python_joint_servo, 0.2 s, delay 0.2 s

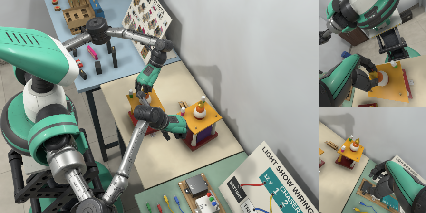R joints 105 86 -69 128 -97 84 -138, 437 -300 283, 0 0 -100, 100 0 0, 25, tips 14 27 125, 24 67 125, 6 67 125, -10 41 66, -21 39 59. L joints 105 18 -85 74 131 -102 -92, 440 -1 220, 0 0 -100, 91 41 0, 17, tips 15 -30 124, 24 -62 125, 6 -63 125, -10 -43 56, -22 -42 51. Torso joints 219. Base. Camera 126 -907 1265, 25 59 -77, 92 -39 0
right.servo_j([1.840, 1.501, -1.200, 2.230, -1.694, 1.467, -2.417])
right.gripper.move(0.025)
right.move_thumb(0.014, 0.027, 0.125)
right.move_index(0.024, 0.067, 0.125)
right.move_middle(0.006, 0.067, 0.125)
right.move_ring(-0.010, 0.041, 0.066)
right.move_little(-0.021, 0.039, 0.059)
left.servo_j([1.829, 0.315, -1.485, 1.298, 2.288, -1.781, -1.614])
left.gripper.move(0.017)
left.move_thumb(0.015, -0.030, 0.124)
left.move_index(0.024, -0.062, 0.125)
left.move_middle(0.006, -0.063, 0.125)
left.move_ring(-0.010, -0.043, 0.056)
left.move_little(-0.022, -0.042, 0.051)
torso.move(0.219)
base.move(0.000, 0.000, 0.000)

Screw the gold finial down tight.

right.servo_j([1.839, 1.502, -1.202, 2.231, -1.695, 1.465, -2.417])
right.move_thumb(0.015, 0.026, 0.125)
right.move_ring(-0.010, 0.041, 0.065)
left.servo_j([1.832, 0.338, -1.490, 1.324, 2.296, -1.738, -1.561])
left.gripper.move(0.020)
left.move_thumb(0.015, -0.029, 0.124)
left.move_index(0.024, -0.063, 0.125)
left.move_middle(0.006, -0.064, 0.125)
left.move_ring(-0.010, -0.042, 0.056)
left.move_little(-0.021, -0.042, 0.051)
